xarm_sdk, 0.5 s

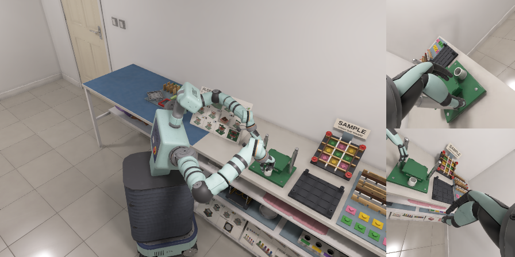R 454 -404 312, 0 1 -100, 100 9 0, 1, tips 13 29 105, 14 49 105, 5 36 62. L 561 -88 163, -1 -1 -100, -61 79 0, 58, tips 12 -4 105, 18 -74 105, 3 -75 105. Base. Camera -102 -1202 1240, 19 77 -61, 98 -22 3
right.set_servo_cartesian([454.3, -403.8, 312.4, -179.9, -0.3, 95.0])
right.set_gripper_position(10)
right.move_thumb(12.7, 29.2, 104.9)
right.move_index(13.5, 49.3, 104.9)
right.move_middle(5.4, 36.4, 62.4)
left.set_servo_cartesian([561.2, -88.0, 162.6, -179.9, -0.6, -142.5])
left.set_gripper_position(612)
left.move_thumb(12.5, -4.0, 104.7)
left.move_index(17.5, -74.1, 105.4)
left.move_middle(3.0, -75.1, 105.0)
base.move(0.0, 0.0, 0.0)

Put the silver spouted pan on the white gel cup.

right.set_servo_cartesian([454.5, -404.3, 312.1, -179.8, -0.4, 94.9])
right.set_gripper_position(15)
right.move_thumb(12.9, 29.7, 104.4)
right.move_index(13.5, 48.4, 104.9)
right.move_middle(5.3, 36.2, 62.4)
left.set_servo_cartesian([554.6, -80.4, 170.0, -180.7, -0.6, -144.0])
left.set_gripper_position(613)
left.move_index(17.5, -74.3, 105.4)
left.move_middle(2.8, -74.6, 105.0)
base.move(0.0, -0.1, 0.0)
